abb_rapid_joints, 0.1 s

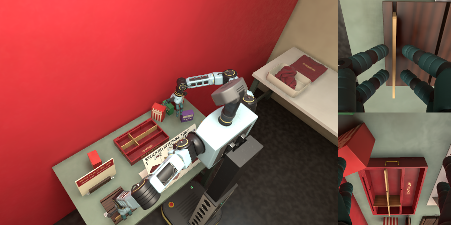R joints 78 37 -95 92 -93 68 55, 487 -95 197, 0 22 -98, -100 0 0, 112, tips 19 -66 131, 19 66 131, -19 66 131, -19 -66 131. L joints 56 107 -119 102 -91 28 -9, 152 552 65, 0 -1 -100, 100 0 0, 15, tips 19 16 131, 19 -15 130, -19 -15 131, -19 16 130. Torso joints 896. Base. Camera -266 738 1548, 43 -45 -78, -64 -76 9
T_ROB_R: MoveAbsJ [77.6,36.5,-95.1,91.8,-93.1,67.7,54.7], vmax, fine, tool0;
T_ROB_R: g_MoveTo 111.7;
T_ROB_R: Set_thumb [18.6,-65.9,131.2];
T_ROB_R: Set_index [18.6,65.7,131.2];
T_ROB_R: Set_middle [-18.6,65.7,131.2];
T_ROB_R: Set_ring [-18.6,-65.7,131.2];
T_ROB_L: MoveAbsJ [56.2,107.4,-119.2,101.5,-90.5,27.7,-8.7], vmax, fine, tool0;
T_ROB_L: g_MoveTo 15.0;
T_ROB_L: Set_thumb [18.7,16.3,130.6];
T_ROB_L: Set_index [18.6,-14.9,130.4];
T_ROB_L: Set_middle [-18.6,-14.9,130.7];
T_ROB_L: Set_ring [-18.6,15.7,130.3];
Set_torso [896.3];
Set_base [0.0,0.0,0.0];

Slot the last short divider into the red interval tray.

T_ROB_R: MoveAbsJ [77.6,36.6,-95.1,91.9,-93.1,67.7,54.7], vmax, fine, tool0;
T_ROB_L: MoveAbsJ [55.4,102.6,-122.3,97.9,-90.1,23.4,-7.2], vmax, fine, tool0;
T_ROB_L: g_MoveTo 0.7;
T_ROB_L: Set_thumb [18.7,9.5,128.2];
T_ROB_L: Set_index [18.6,-3.6,125.7];
T_ROB_L: Set_middle [-18.6,-3.1,125.9];
T_ROB_L: Set_ring [-18.6,4.4,126.0];
Set_base [-0.2,0.2,0.0];
